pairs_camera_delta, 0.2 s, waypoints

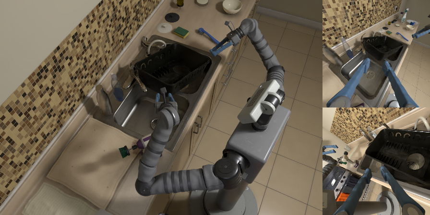R 314 -331 1740, -79 58 21, -9 -45 89, 30. L 13 -52 1455, -7 -39 92, 100 -1 7, 42. Camera 1526, -4 -55 -83

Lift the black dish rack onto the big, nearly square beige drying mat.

R: position x=+2 y=-26 z=+61 rotation rx=+0.1 ry=+7.7 rz=+5.1 | L: position x=-10 y=-53 z=+58 rotation rx=-4.9 ry=-5.7 rz=-10.4
